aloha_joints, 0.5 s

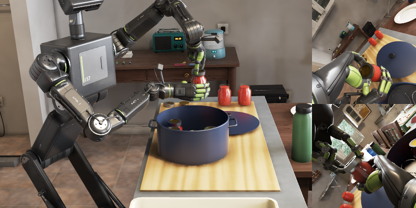R joints 46 -2 -71 94 -18 -42 145, 466 268 1027, 14 99 -8, 99 -14 0, 52, tips 15 13 124, 21 80 125, 4 81 125, -13 83 121, -28 84 109. L joints 132 19 -136 82 118 -110 146, 465 251 1095, -12 2 -99, 33 -94 -6, 51, tips 15 -14 124, 24 -81 125, 7 -80 125, -10 -43 56, -22 -42 51. Torso joints 410. Base. Camera 1488 -1437 1634, -56 76 -33, 81 58 -5
[2.298, 0.340, -2.374, 1.438, 2.067, -1.920, 2.554, 0.53, 0.015, -0.014, 0.124, 0.024, -0.081, 0.125, 0.007, -0.080, 0.125, -0.010, -0.043, 0.056, -0.022, -0.042, 0.051, 0.799, -0.038, -1.234, 1.639, -0.307, -0.726, 2.526, 0.54, 0.015, 0.013, 0.124, 0.021, 0.080, 0.125, 0.004, 0.081, 0.125, -0.013, 0.083, 0.121, -0.028, 0.084, 0.109, 0.410, 0.000, 0.000, 0.000]

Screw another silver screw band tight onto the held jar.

[2.364, 0.408, -2.349, 1.656, 1.900, -1.784, 2.467, 0.37, 0.017, -0.039, 0.119, 0.022, -0.069, 0.124, 0.006, -0.068, 0.122, -0.010, -0.044, 0.056, -0.022, -0.042, 0.051, 0.801, -0.039, -1.235, 1.640, -0.304, -0.729, 2.524, 0.39, 0.016, 0.050, 0.114, 0.021, 0.060, 0.122, 0.004, 0.071, 0.123, -0.012, 0.077, 0.121, -0.028, 0.080, 0.110, 0.411, 0.000, 0.000, 0.000]
